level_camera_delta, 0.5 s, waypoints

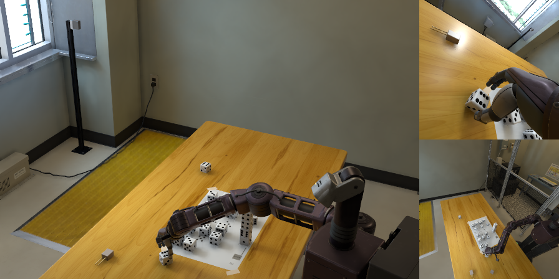R -124 1207 1452, 0 100 0, -49 0 87, 55, tips 13 5 104, 20 73 105, 5 73 105, -8 34 55, -18 33 50. Base. Camera 1261, 1 47 88, 100 -2 0

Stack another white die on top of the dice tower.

R499524501500501501482t500509500i500490500m500491500r500500499l500500500 B500500500
